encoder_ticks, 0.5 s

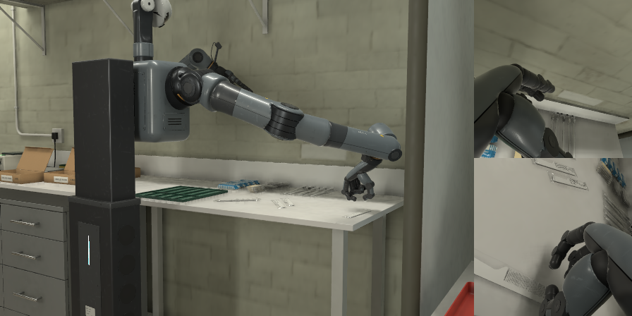R joints 8 69 -8 53 -76 82 62, 463 -560 37, 14 -15 -98, 18 98 -13, 10, tips 17 28 108, 26 65 109, 6 44 75, -13 40 67. L joints 57 48 -19 100 -109 77 -87, 591 22 418, 7 -86 -51, -90 -28 35, 96, tips 17 13 122, 29 -106 123, 6 -107 125, -18 -107 121. Torso joints 752. Base. Camera -1078 -1301 308, 77 63 -8, 63 -78 0
2139,2831,1956,2656,1185,2978,2750,10,17,28,108,26,65,109,6,44,75,-13,40,67,2695,2598,1831,3181,803,2921,1059,96,17,13,122,29,-106,123,6,-107,125,-18,-107,121,752,0,0,2048

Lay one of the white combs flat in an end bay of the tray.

2245,2788,1875,2453,1178,3112,2677,10,17,27,107,26,65,109,6,44,75,-13,40,67,2695,2598,1831,3181,803,2920,1058,96,17,13,122,29,-106,124,6,-107,125,-18,-107,121,752,0,0,2048
